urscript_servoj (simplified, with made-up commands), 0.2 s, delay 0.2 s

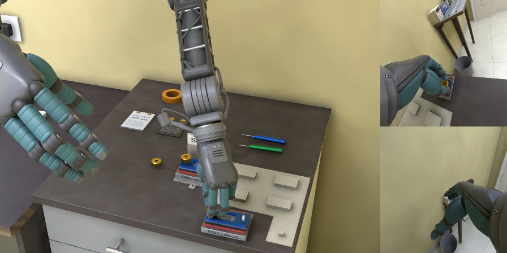R joints 89 41 -74 121 -139 86 -56, 571 -59 1243, 46 52 -72, 81 -58 10, 96, tips 15 -12 123, 21 106 124, 4 106 125, -13 107 122. L joints 72 72 -108 110 54 -25 26, 473 296 846, -1 0 -100, -86 52 1, 16, tips 16 -31 125, 24 -61 125, 6 -62 125, -10 -42 57. Torso joints 399. Base. Camera 966 -362 1547, -54 65 -53, 77 64 -1
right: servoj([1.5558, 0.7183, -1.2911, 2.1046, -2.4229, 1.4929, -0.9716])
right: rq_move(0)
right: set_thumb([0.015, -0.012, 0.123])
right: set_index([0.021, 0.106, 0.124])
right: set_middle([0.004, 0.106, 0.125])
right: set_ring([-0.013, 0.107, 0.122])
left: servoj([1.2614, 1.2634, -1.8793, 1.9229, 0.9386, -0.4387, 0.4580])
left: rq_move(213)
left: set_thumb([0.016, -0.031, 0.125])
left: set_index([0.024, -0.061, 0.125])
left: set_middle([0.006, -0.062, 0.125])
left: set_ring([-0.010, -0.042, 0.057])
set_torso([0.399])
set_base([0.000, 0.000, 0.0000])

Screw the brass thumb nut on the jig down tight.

right: servoj([1.5563, 0.7179, -1.2909, 2.1030, -2.4227, 1.4923, -0.9729])
left: servoj([1.3435, 1.2209, -1.9461, 1.7934, 1.7204, -0.4257, -0.5542])
left: rq_move(252)
left: set_thumb([0.016, -0.047, 0.120])
left: set_index([0.023, -0.055, 0.123])
left: set_middle([0.006, -0.055, 0.122])
left: set_ring([-0.010, -0.043, 0.056])
set_base([0.000, 0.000, 0.0001])
